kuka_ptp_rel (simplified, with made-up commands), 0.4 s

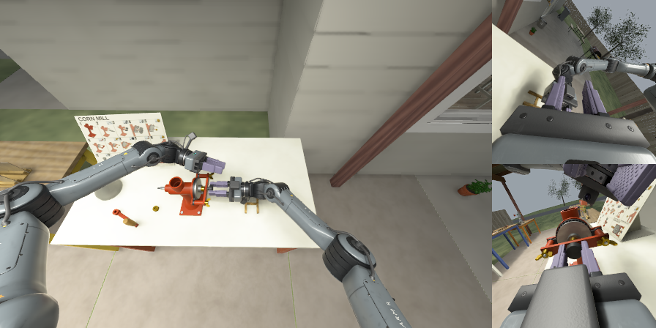R joints 49 4 -77 53 -29 47 34, 465 213 190, -20 98 1, 98 20 -5, 29. L joints 63 58 -84 85 -23 59 -95, 520 181 286, -1 -99 -15, -80 -8 59, 35. Torso joints 551. Base. Camera 227 15 830, 52 12 -85, 22 -98 0

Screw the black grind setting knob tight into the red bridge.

R: PTP_REL {A1 -2.56, A2 -2.84, A3 10.19, A4 -4.62, A5 -14.32, A6 -3.74, A7 34.61}
R: GRIP(0.0)
L: PTP_REL {A1 -0.15, A2 -0.16, A3 -0.11, A4 -0.23, A5 0.11, A6 0.05, A7 -0.17}
SET_torso({t1 2.1})
